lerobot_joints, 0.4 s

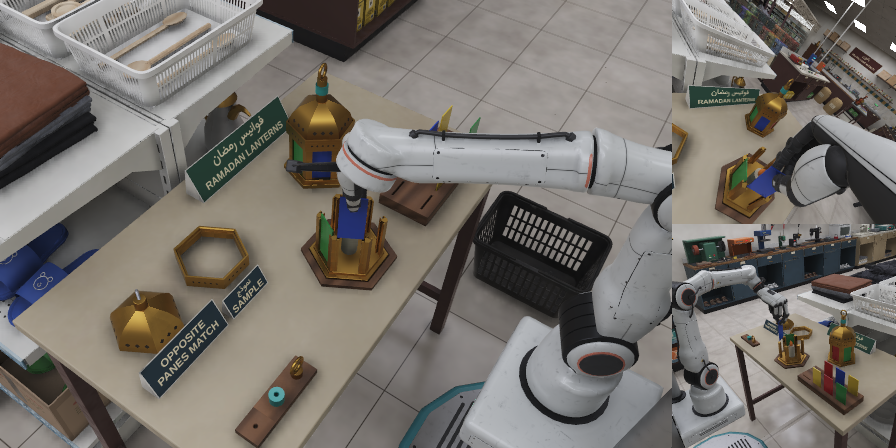R joints -24 -5 104 -71 97 63, 531 50 235, 3 -7 -100, 48 -88 7, 0, tips 22 55 176, 34 75 178, 9 76 178, -15 61 79, -31 60 72. Torso joints 385. Base. Camera 155 743 1059, 34 -57 -75, -83 -56 5
{"j1.pos": -24.4, "j2.pos": -5.4, "j3.pos": 104.3, "j4.pos": -71.1, "j5.pos": 96.9, "j6.pos": 63.2, "grip.pos": 0, "thumb_x.pos": 21.7, "thumb_y.pos": 55.3, "thumb_z.pos": 175.9, "index_x.pos": 33.6, "index_y.pos": 75.0, "index_z.pos": 178.2, "middle_x.pos": 9.3, "middle_y.pos": 76.0, "middle_z.pos": 177.6, "ring_x.pos": -14.7, "ring_y.pos": 61.1, "ring_z.pos": 78.9, "little_x.pos": -31.4, "little_y.pos": 59.8, "little_z.pos": 71.7, "t1.pos": 384.6, "forward.pos": 0.0, "left.pos": 0.0, "turn_left.pos": 0.0}

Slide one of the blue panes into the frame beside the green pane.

{"j1.pos": -24.5, "j2.pos": -5.3, "j3.pos": 105.3, "j4.pos": -70.8, "j5.pos": 95.8, "j6.pos": 64.4, "grip.pos": 0, "thumb_x.pos": 22.7, "thumb_y.pos": 63.2, "thumb_z.pos": 173.6, "index_x.pos": 32.5, "index_y.pos": 71.6, "index_z.pos": 176.0, "middle_x.pos": 8.9, "middle_y.pos": 72.7, "middle_z.pos": 176.2, "ring_x.pos": -15.1, "ring_y.pos": 61.6, "ring_z.pos": 78.5, "little_x.pos": -30.7, "little_y.pos": 59.7, "little_z.pos": 71.7, "t1.pos": 384.6, "forward.pos": -0.1, "left.pos": 0.0, "turn_left.pos": 0.0}
